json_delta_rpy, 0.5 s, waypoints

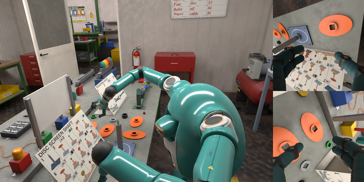R 525 -452 955, 48 -40 -78, 52 -59 62, 60, tips 0 -41 146, 12 37 146, -12 37 146. L 432 149 1005, -2 -57 -82, 54 69 -48, 63, tips 0 42 145, 12 -38 147, -12 -38 147. Base. Camera 386 726 1580, -12 -92 -38, -99 15 -4

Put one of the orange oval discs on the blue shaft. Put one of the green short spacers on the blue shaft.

{"right": {"position": {"x": 30.2, "y": -119.0, "z": -47.6}, "rotation": {"roll": 26.2, "pitch": -23.0, "yaw": -38.7}, "thumb": {"thumb_x": 0.0, "thumb_y": 1.6, "thumb_z": 0.1}, "index": {"index_x": 0.0, "index_y": 2.5, "index_z": 0.3}, "middle": {"middle_x": 0.0, "middle_y": 2.5, "middle_z": 0.3}}, "left": {"position": {"x": -0.9, "y": -11.3, "z": -54.7}, "rotation": {"roll": 1.4, "pitch": 32.4, "yaw": 39.0}, "grip": 0.48, "thumb": {"thumb_x": 0.0, "thumb_y": -3.2, "thumb_z": 0.5}, "index": {"index_x": 0.0, "index_y": -0.4, "index_z": 0.0}, "middle": {"middle_x": 0.0, "middle_y": -0.4, "middle_z": 0.0}}, "base": {"forward": 0.1, "left": 0.0, "turn_left": 0.0}}
